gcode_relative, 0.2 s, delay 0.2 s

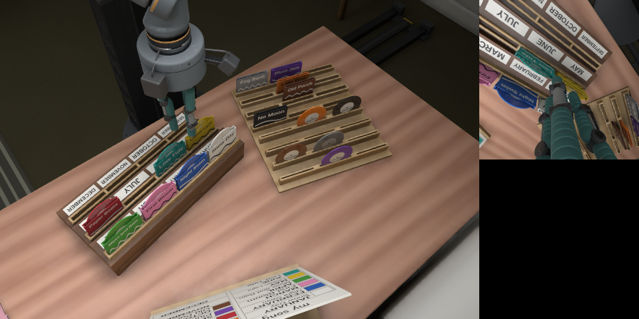R 478 -201 142, 0 0 -100, -100 -1 0, 26. Base. Camera 922 -416 764, -43 33 -84, 61 79 0

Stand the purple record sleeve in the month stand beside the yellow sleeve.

G91 G1 X-8.3 Y45.7 Z-1.8 A-0.1 B0.2 C-2.3 S26.2
